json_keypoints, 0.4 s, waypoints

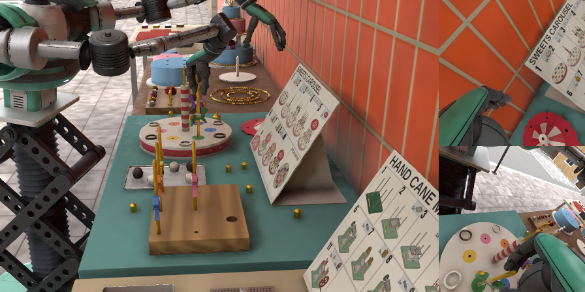R 488 80 164, 0 0 -100, -78 63 0, 22, tips 13 20 124, 21 56 125, 6 57 125, -10 40 66, -21 39 59. L 656 298 260, -1 0 -100, -98 20 1, 96, tips 15 12 123, 21 -106 124, 4 -106 125, -13 -107 122, -28 -104 102. Base. Camera 858 -1389 573, -19 91 -37, 98 20 -1
{"right": {"points": [488.1, 79.8, 283.7, 504.1, 66.6, 163.7, 471.6, 93.1, 163.8], "thumb": [12.6, 20.0, 124.0], "index": [20.7, 56.4, 125.2], "middle": [6.1, 57.5, 125.2], "ring": [-9.8, 40.2, 65.8], "little": [-21.3, 39.0, 59.5]}, "left": {"points": [656.6, 297.5, 380.1, 599.2, 309.2, 260.4, 712.8, 286.0, 259.8], "thumb": [15.1, 12.0, 123.1], "index": [21.1, -105.7, 124.2], "middle": [4.0, -106.2, 125.3], "ring": [-12.5, -106.9, 121.5], "little": [-28.1, -104.4, 102.2]}, "base": [0.0, 0.0, 0.000]}

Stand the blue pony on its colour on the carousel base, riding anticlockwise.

{"right": {"points": [484.4, 80.2, 321.7, 495.8, 69.6, 201.7, 472.7, 90.7, 201.7], "thumb": [15.4, 32.3, 124.0], "index": [23.6, 56.4, 125.2], "middle": [6.1, 57.1, 125.2], "ring": [-9.9, 40.2, 65.7], "little": [-21.0, 39.0, 59.8]}, "left": {"points": [656.6, 297.3, 380.2, 599.1, 309.1, 260.5, 712.8, 285.9, 259.9]}}
